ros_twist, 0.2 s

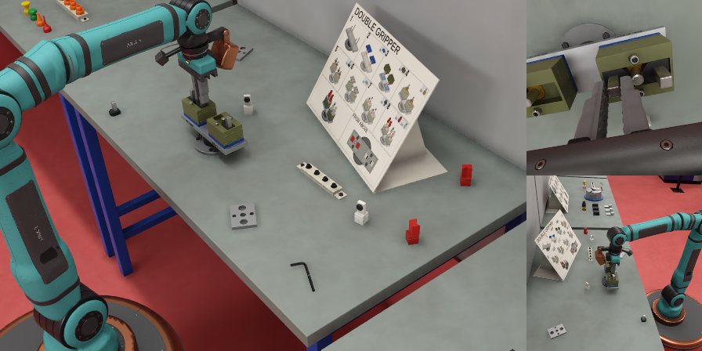R 558 122 125, 0 0 -100, -1 100 0, 14. Base. Camera -164 -1333 1119, 41 67 -62, 82 -57 -8

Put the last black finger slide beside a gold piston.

twist: {linear: {x: -0.035, y: 0.068, z: 0.079}, angular: {x: 0.00, y: 0.01, z: -0.30}}
gripper: {position: 0.014}
cmd_vel: {linear: {x: 0.000, y: 0.000}, angular: {z: 0.00}}
